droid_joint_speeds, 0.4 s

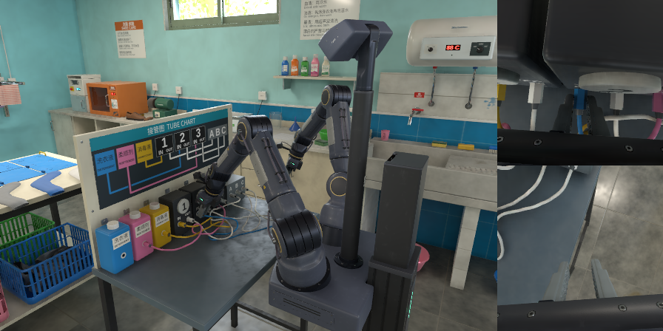R joints 3 17 -40 105 22 41 -80, 418 -427 116, 33 14 -93, 39 -92 0, 30. L joints -43 58 -25 85 -21 27 45, 588 -20 62, 46 0 -89, 0 -100 0, 17. Torso joints 516. Base. Camera -293 976 691, 52 -80 -31, -84 -54 -1

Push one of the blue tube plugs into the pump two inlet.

[0.00, 0.01, 0.00, -0.01, 0.00, 0.00, 0.00, 0.73, 0.05, 0.03, 0.03, -0.09, 0.01, 0.04, -0.04, 1.00, 0.000, -0.001, 0.000, 0.001]
